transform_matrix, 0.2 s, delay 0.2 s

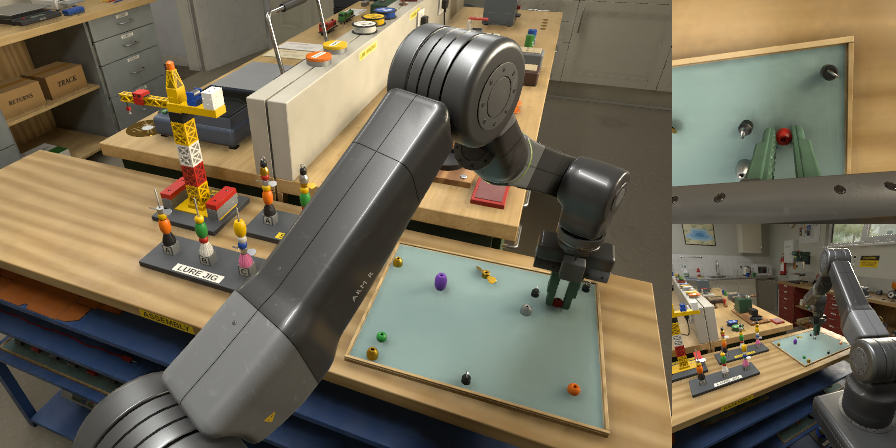R 693 -185 24, 0 0 -100, 23 -97 0, 16. Base. Camera -19 -256 624, 64 50 -58, 60 -80 -3
matrix: 0.972 0.235 -0.001 0.693 0.235 -0.972 0.002 -0.185 -0.001 -0.002 -1.000 0.024; gripper: 0.016
base: 0.000 0.000 0.000

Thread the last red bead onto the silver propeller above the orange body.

matrix: 0.972 0.235 -0.001 0.692 0.235 -0.972 0.002 -0.184 0.000 -0.002 -1.000 0.031; gripper: 0.010
